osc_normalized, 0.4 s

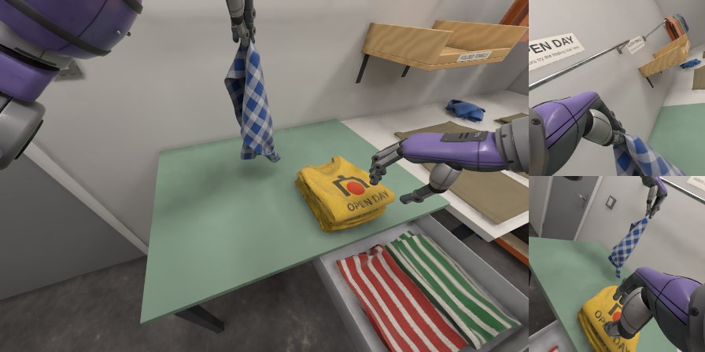R 403 -238 1003, 10 9 -99, 73 67 14, 41, tips 15 19 124, 21 75 125, 4 75 125, -13 76 121. L 639 34 1196, 37 -16 -91, -84 36 -41, 0, tips 14 -40 126, 22 -50 126, 4 -48 126, -13 -47 122. Base. Head 0 45. Camera 186 0 1250, 71 0 -71, 0 -100 0

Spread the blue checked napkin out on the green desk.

[0.000, 0.000, 0.000, 0.000, 0.000, 0.000, 0.14, 0.000, 0.000, 0.000, 0.000, 0.000, 0.000, 0.000, 0.000, 0.000, 0.000, 0.000, 0.000, 0.059, -0.262, 0.000, 0.004, 0.008, -0.112, 1.00, 0.000, 0.000, 0.000, 0.000, 0.000, 0.000, 0.000, 0.000, 0.000, 0.000, 0.000, 0.000, -0.054, -0.028, 0.110, 0.000, 0.000]
